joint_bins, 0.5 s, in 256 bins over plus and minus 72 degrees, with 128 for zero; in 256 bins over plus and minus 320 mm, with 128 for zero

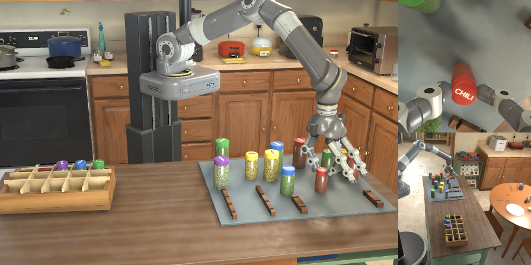R joints -17 59 -30 70 13 66 -32, 756 7 90, 4 0 -100, 100 -4 4, 27, tips 0 -27 176, 30 120 160, 0 24 177, -30 119 162. Torso joints 886. Base. Camera 1414 -1100 660, -69 63 -35, 67 74 0

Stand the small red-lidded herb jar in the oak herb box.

127 117 126 131 120 138 125 20 128 128 128 128 123 131 128 128 128 128 124 131 128 128 128 128
